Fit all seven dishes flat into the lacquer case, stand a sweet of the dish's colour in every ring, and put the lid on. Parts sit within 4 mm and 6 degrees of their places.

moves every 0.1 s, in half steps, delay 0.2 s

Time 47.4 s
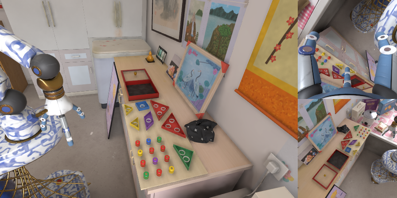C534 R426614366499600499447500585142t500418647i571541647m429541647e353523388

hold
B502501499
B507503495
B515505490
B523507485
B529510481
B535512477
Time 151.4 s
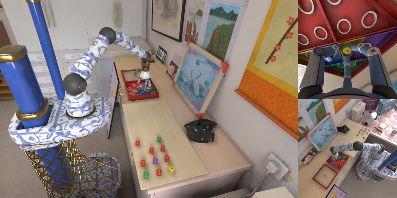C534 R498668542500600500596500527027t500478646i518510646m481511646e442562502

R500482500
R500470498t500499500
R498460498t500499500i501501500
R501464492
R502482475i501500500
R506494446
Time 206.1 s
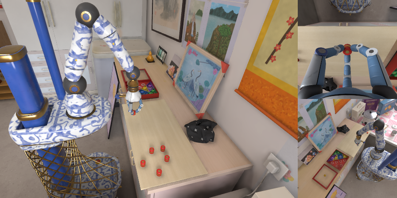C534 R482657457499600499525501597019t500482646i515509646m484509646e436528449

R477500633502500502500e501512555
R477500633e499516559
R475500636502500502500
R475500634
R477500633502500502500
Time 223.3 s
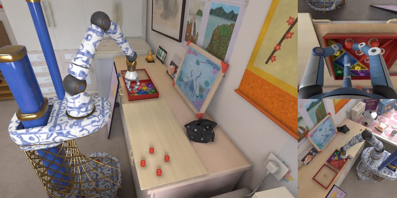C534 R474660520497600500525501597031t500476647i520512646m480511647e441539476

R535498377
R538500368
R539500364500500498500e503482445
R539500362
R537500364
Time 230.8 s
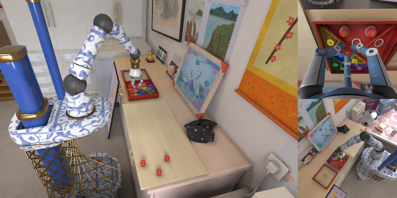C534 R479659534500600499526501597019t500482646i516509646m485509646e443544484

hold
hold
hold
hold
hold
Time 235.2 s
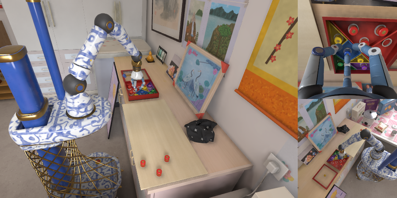C534 R486660517501600501521499598031t500476647i521512647m480512647e446539472

R542500370498492500500
R542500368498492500500e512488445
R542498370498492500500
R542500368498492500500
R542500368498492500500
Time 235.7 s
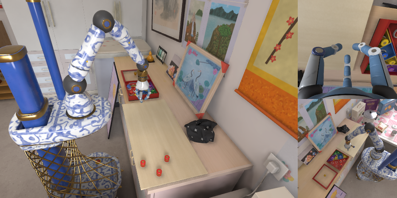C534 R497660481501600501513499599031t500476647i521512647m480512647e450535455

R542500370498492500500
R544500369498490500500
R544500369498490498500
R544500367498492498500
R542498370498492498500
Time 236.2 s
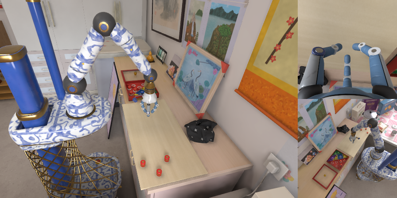C534 R508660446500600501505499600031t500476647i521512647m480512647e456536439

R542500370498492500500
R542502370500492500500
R544504367500492498500
R542506370498492498500e527538443
R539508376498492498500e528544447
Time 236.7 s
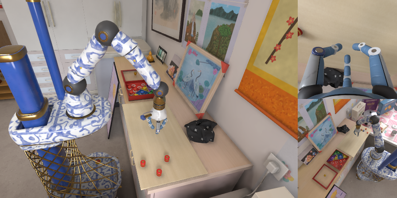C534 R520660410499600501497499600031t500476647i521512647m480512647e462543421

R537512389498494498500
R529512412500494498500
R518510447
R510506474
R505502491
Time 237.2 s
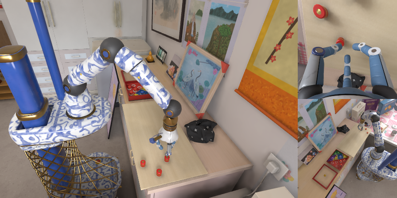C534 R528663381500600501490499600031t500476647i521512647m480512647e468554408

hold
hold
R500500502
hold
hold
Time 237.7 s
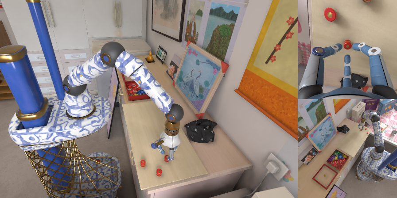C534 R529664379500600501490499600031t500476647i521512647m480512647e468555408

hold
R500500500498502500500
R498500500498504500500
R496502501500508500500
R496504499500512500500
R496512499500510500500
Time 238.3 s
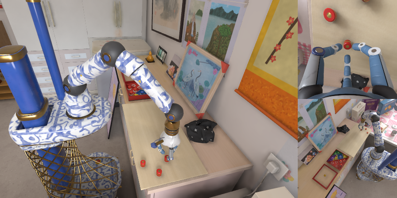C534 R529664379500600500494500600031t500476647i521512647m480512647e468555408

R498520498500506500500
R500522498
R500520500
R500514500
R500508500
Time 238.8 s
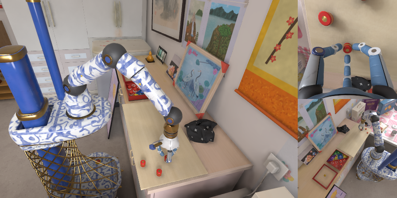C534 R528669379500600500499500600031t500476647i521512647m480512647e470557408

hold
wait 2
Rt500505500i495498500m505497500
hold
Rt500505500i495497500
Rt500505500i495497500m505497500
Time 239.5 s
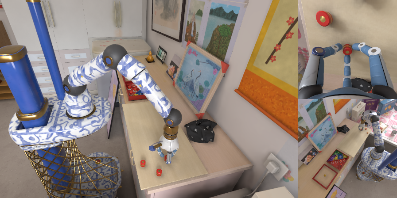C534 R529670379500600500499500600027t500479647i519511647m482511647e470557407

Rt500502499i497498498m503498498
Rt500506497i492495495m509495495
Rt500509495i487492492m513492492
Rt500511495i486492493m514492493
R500496500
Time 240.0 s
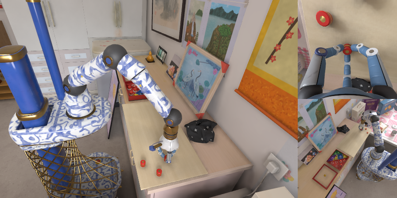C534 R529670379500600500499500600020t500482646i516509646m485509646e470557407

R500486500
R500468500m513493493
R498446502
R497442509
R496456523
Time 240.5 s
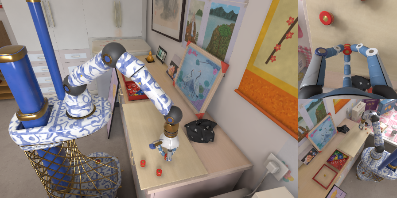C534 R528663379500600500499500600019t500482646i516509646m485509646e468554409

R491476548500498502500
R486492579500496502500
R480498604500496500500
R475500621502496500500
R474498628502494502500
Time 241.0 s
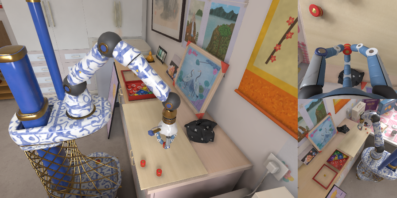C534 R526657395500600499497501600019t500482646i516509646m485509646e464546417

R474498632
R474500630502494502500
R474500630502494502500
R474500630502494502500
R475500634502494502500
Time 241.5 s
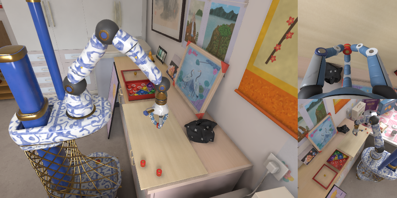C534 R519657430500600500492500600019t500482646i516509646m485509646e459539432

R474500630
R474500630502496502500
R474500632502494500500e493500560
R476500631502494500500
R476498629502494502500
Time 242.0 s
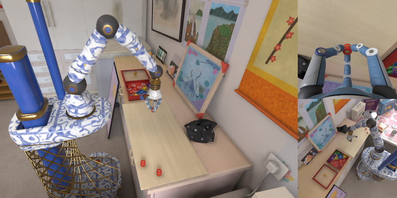C534 R512657466500600501487499599019t500482646i516509646m485509646e457538448

R474500630502494502500
R474500630502494500500
R474500632502494500500
R474500628502494500500
R475500632502494500500m512492493
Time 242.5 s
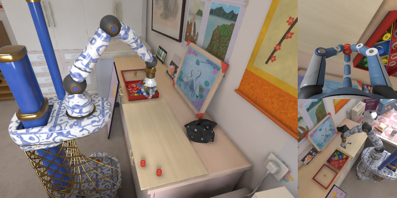C534 R506657501499600501482499598019t500482646i516509646m485509646e457541463

R474500632502494500500
R474502632502496500500
R476504627502496500500
R474504630502494500500
R477506621504494499500
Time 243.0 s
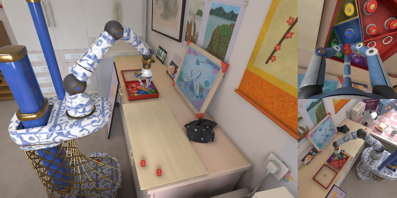C534 R499658536499600501477498597019t500482646i515509646m485508646e457552481

R479508607504496499500
R485508583502496500500
R492508552
R496504525
R499502508
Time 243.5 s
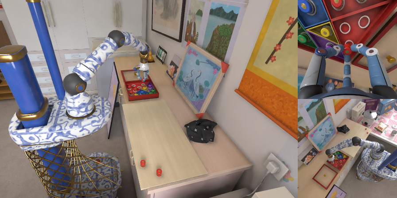C534 R494660561499600502474498596019t500482646i515509646m485508646e456566496

hold
R502500500502500500500
hold
hold
hold
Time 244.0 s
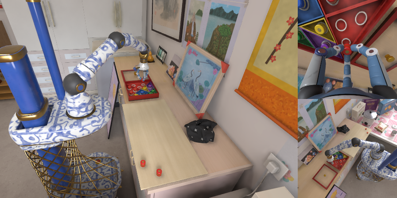C534 R494660563499600503474497596019t500482646i515509646m485508646e456566496

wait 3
R500502498
R502504498
R504510499
R506518499
R504524499
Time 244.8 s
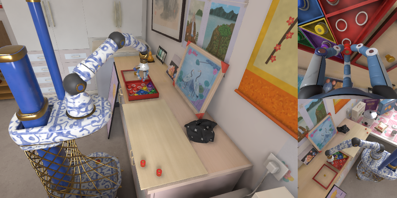C534 R495661562499600503474497596019t500482646i515509646m485508646e456567496

R502526500
R500526500
R500522498
R500514498
R500506500
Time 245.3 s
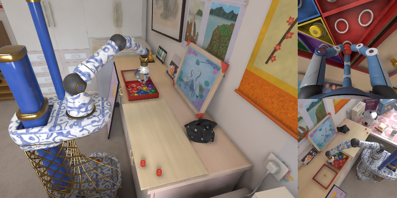C534 R495668562499600503474497596019t500482646i515509646m485508646e457570498

hold
Rt500511495i487492493m512493494
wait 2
R500500500t500505498i493496497m506496497
Rt500499500i499500500m500499500
Ri501500500m499500500
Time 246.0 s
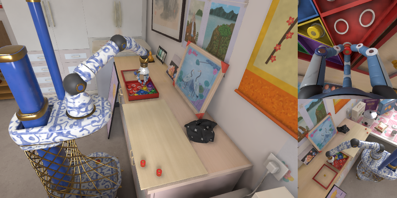C534 R495669562499600503474497596020t500482646i516509646m485508646e458571498

Rt500499500i501501500m499501500
Rt500498500i502501500m499501500
Rt500497500i502501500m498502500
Ri503501500
Ri502501500m497502500
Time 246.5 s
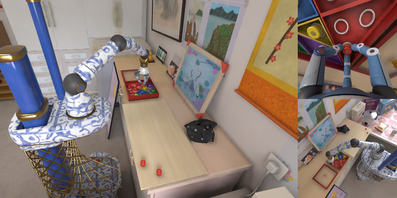C534 R495669562499600503474497596025t500478647i518510647m483509647e458571498

Rt500499500i502501500
hold
R500494500m499501500
R500484500
R500470498
R500456498
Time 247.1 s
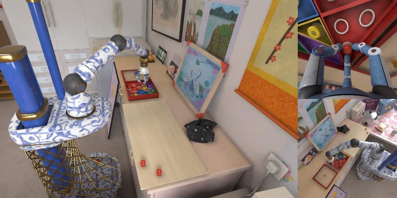C534 R495668562499600503474497596031t500476647i520512647m480512647e457570498

R500458490
R500476478
R502492449500504500500e494460475
R503498417498506500500
R503498390498508500500
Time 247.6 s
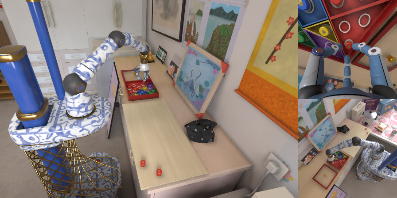C534 R495660557499600503475497597031t500476647i521512647m479512647e456562493

R506498371498508500500
R505498366498508502500
R504498362498510502500
R504500364498510500500
R504500362498508500500
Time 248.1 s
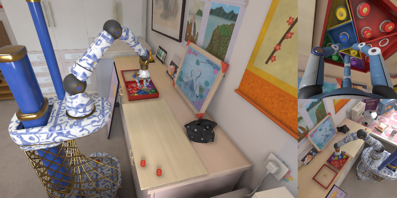C534 R496660524499600503482497598031t500476647i521512647m479512647e455545475

R504500364498508500500
R506498363496508501500
R506498363496510501500
R506500363498510502500
R504500362498510502500
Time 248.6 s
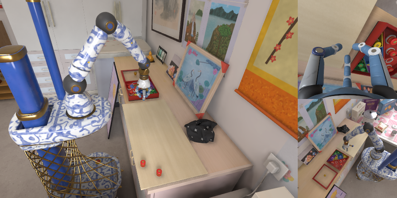C534 R497660487500600502490498599031t500476647i521512647m479512647e452536457

R504500364498508500500
R505500366496508501500
R507498365496508501500
R506500363498510500500e495496456
R505500364498510500500e499500456
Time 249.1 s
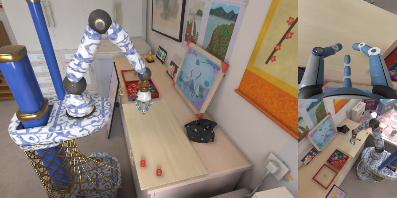C534 R498660450499600502498498600031t500476647i521512647m479512647e450533441

R504500364498508500500
R506500363498508498500
R507500365496510499500
R505500366496510501500
R505502366498508500500
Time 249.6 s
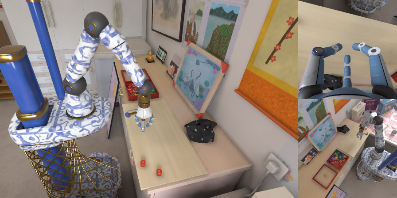C534 R499660413500600502507498600031t500476647i521512647m479512647e450534426

R505508364498508500500
R504510374498508498500
R504512386498508498500
R504512412498506498500
R503510445498504500500
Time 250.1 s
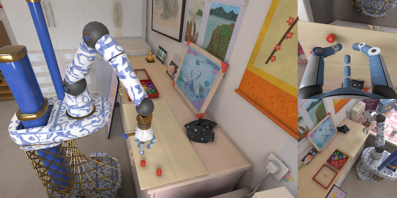C534 R500662379500600501514499599031t500476647i521512647m479512647e453541410

R502506473
hold
R502502500
hold
R500500500
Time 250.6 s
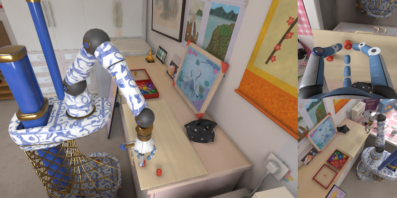C534 R500664371500600501516500599031t500476647i521512647m479512647e455544406

hold
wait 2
R498500502
R496502503
R494510501498500498500
R494516501
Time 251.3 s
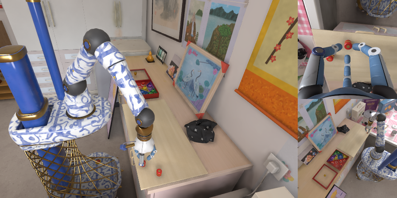C534 R500664371500600500516500599031t500476647i521512647m479512647e455544406

R496522501
R498524500
R500516500
R500508500
R500504500
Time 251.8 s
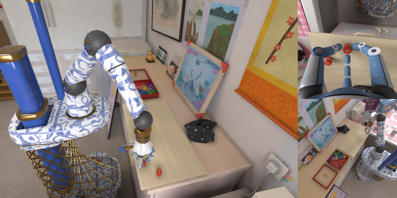C534 R499669371500600500516500599031t500476647i521512647m479512647e456545405

hold
hold
hold
Rt500505500i495497500m505497500
hold
Rt500505500i495497500m505497500
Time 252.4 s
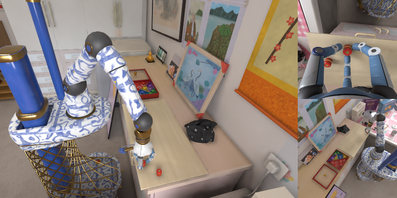C534 R499670371500600499516501599030t500477647i520511647m480512647e457546404

Rt500505500i495497500m505497500
Rt500502499i497498498m503498498
Rt500506497i491495495m509495495
Rt500510495i487493492m513492492
Ri486492492m514492492
R500494502t500510495
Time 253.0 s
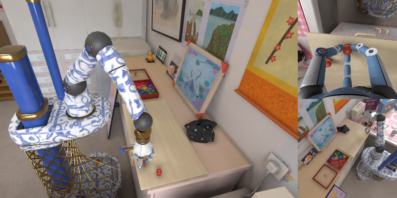C534 R499670371500600499516501599020t500482647i516509646m484509647e457546404

R500486502i487493493
R500468500
R500446500m513492493
R499442508
R498456523
